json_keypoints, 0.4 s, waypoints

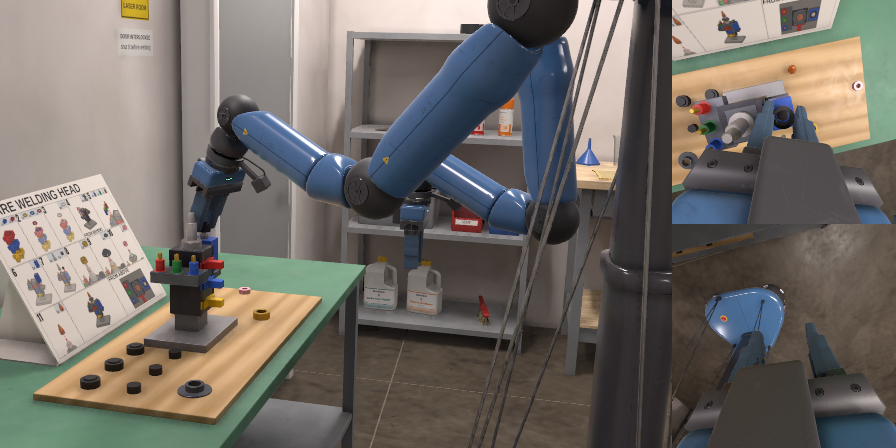R 293 -325 970, 0 0 -100, 0 -100 0, 53. L 657 -57 1079, 38 -15 -91, -37 -93 0, 27. Base. Camera 71 1314 1395, 23 -95 -21, -97 -24 3
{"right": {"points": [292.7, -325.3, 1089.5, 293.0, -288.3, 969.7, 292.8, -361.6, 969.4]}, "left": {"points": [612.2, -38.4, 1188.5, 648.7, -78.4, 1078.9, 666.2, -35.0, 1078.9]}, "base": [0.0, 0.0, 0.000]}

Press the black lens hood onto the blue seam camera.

{"right": {"points": [292.7, -325.3, 1089.8, 293.0, -288.3, 969.9, 292.9, -361.6, 969.7]}, "left": {"points": [611.7, -38.2, 1175.8, 653.1, -66.1, 1066.2, 660.7, -47.6, 1066.2]}, "base": [0.1, 0.1, 0.000]}
